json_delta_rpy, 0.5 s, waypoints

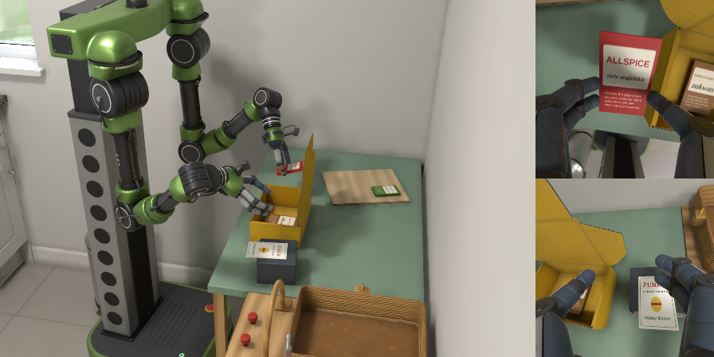R 491 -186 1018, 77 34 -54, 34 -94 -10, 70, tips 0 -44 145, 12 43 147, -12 43 147. L 430 185 923, 28 4 -96, 24 -97 3, 52, tips 0 34 145, 12 -35 146, -12 -36 146. Base. Camera 955 -1569 1905, -28 83 -49, 95 32 1

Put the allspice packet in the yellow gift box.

{"right": {"position": {"x": 0.6, "y": -0.3, "z": -0.4}, "rotation": {"roll": -0.1, "pitch": 0.0, "yaw": 0.0}, "index": {"index_x": 0.0, "index_y": -0.2, "index_z": 0.0}, "middle": {"middle_x": 0.0, "middle_y": -0.2, "middle_z": 0.0}}, "left": {"position": {"x": 27.3, "y": -173.1, "z": -10.8}, "rotation": {"roll": -2.2, "pitch": 16.5, "yaw": -6.9}, "grip": 0.30, "thumb": {"thumb_x": 0.0, "thumb_y": -12.9, "thumb_z": -2.6}, "index": {"index_x": 0.0, "index_y": 11.7, "index_z": -1.9}, "middle": {"middle_x": 0.0, "middle_y": 11.6, "middle_z": -1.9}}, "base": {"forward": 0.1, "left": 0.1, "turn_left": 0.0}}
